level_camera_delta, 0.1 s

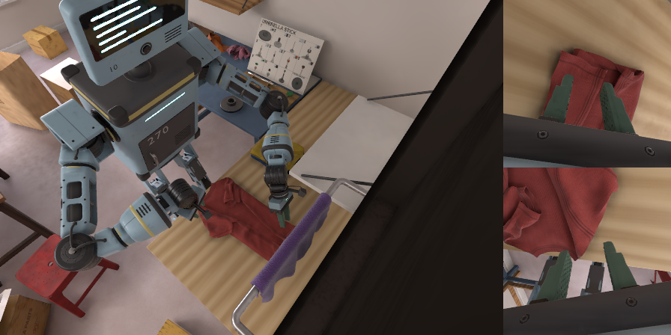R -236 938 481, 4 97 22, -43 22 -88, 40. L 91 1006 461, 16 87 -47, -50 -34 -80, 34. Base. Camera 1854, -3 81 58, 100 4 0

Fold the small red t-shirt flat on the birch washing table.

R506508483496490498500 L475487518506491507504
